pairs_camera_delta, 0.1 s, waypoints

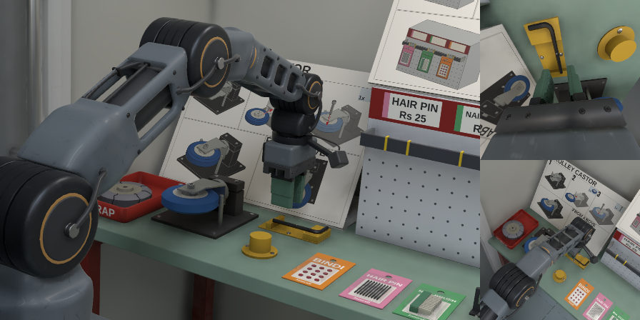R 82 65 1400, -6 96 29, -53 22 -82, 26. Camera 1342, 6 -96 -28

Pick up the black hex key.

position x=-3 y=+29 z=+11
